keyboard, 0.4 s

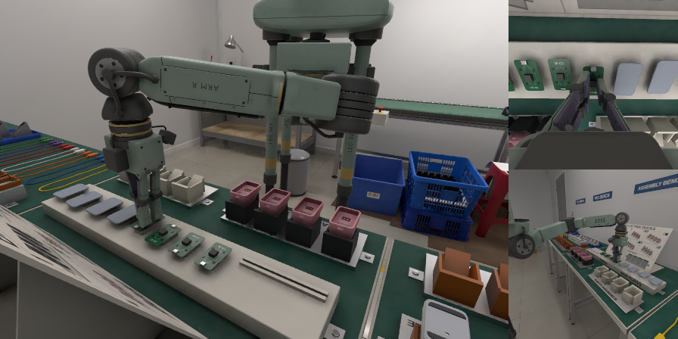R -199 276 444, 0 100 0, -85 0 52, 11. Base. Camera 309, 0 39 92, 100 -1 0

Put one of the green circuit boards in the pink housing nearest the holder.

> d19 r42 w8 x2
